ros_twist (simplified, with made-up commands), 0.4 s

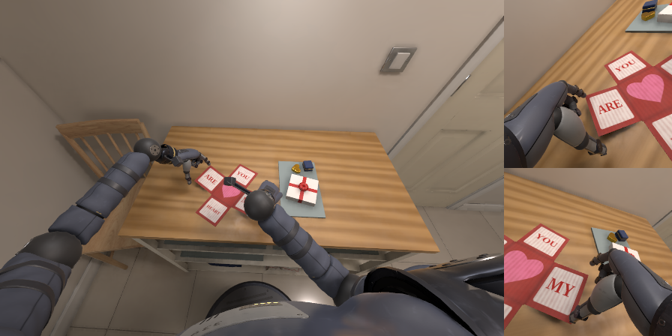R 434 -107 47, 15 14 -98, 71 -70 0, 66, tips 15 -9 124, 15 102 124, 6 43 74, -10 40 66, -21 39 59. L 603 103 47, -14 -15 -98, -71 70 0, 67, tips 15 9 124, 15 -102 124, 7 -43 74, -10 -41 65, -22 -39 59. Base. Head -12 52. Camera 124 -15 636, 61 -12 -78, -20 -98 0

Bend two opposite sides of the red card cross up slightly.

right_twist: {linear: {x: 0.054, y: -0.054, z: 0.013}, angular: {x: 0.16, y: -0.07, z: 0.53}}
right_gripper: {position: 0.067}
right_thumb: {thumb_x: 0.000, thumb_y: 0.000, thumb_z: 0.000}
right_index: {index_x: 0.000, index_y: 0.000, index_z: 0.000}
right_middle: {middle_x: 0.000, middle_y: 0.000, middle_z: 0.000}
right_ring: {ring_x: 0.000, ring_y: 0.000, ring_z: 0.000}
right_little: {little_x: 0.000, little_y: 0.000, little_z: 0.000}
left_twist: {linear: {x: -0.056, y: 0.059, z: 0.016}, angular: {x: -0.17, y: 0.10, z: 0.53}}
left_gripper: {position: 0.067}
left_thumb: {thumb_x: 0.000, thumb_y: 0.000, thumb_z: 0.000}
left_index: {index_x: 0.000, index_y: 0.000, index_z: 0.000}
left_middle: {middle_x: 0.000, middle_y: 0.000, middle_z: 0.000}
left_ring: {ring_x: 0.000, ring_y: 0.003, ring_z: 0.002}
left_little: {little_x: 0.000, little_y: 0.000, little_z: 0.000}
cmd_vel: {linear: {x: 0.000, y: 0.000}, angular: {z: 0.000}}
head: {pan: 0.00, tilt: 0.00}
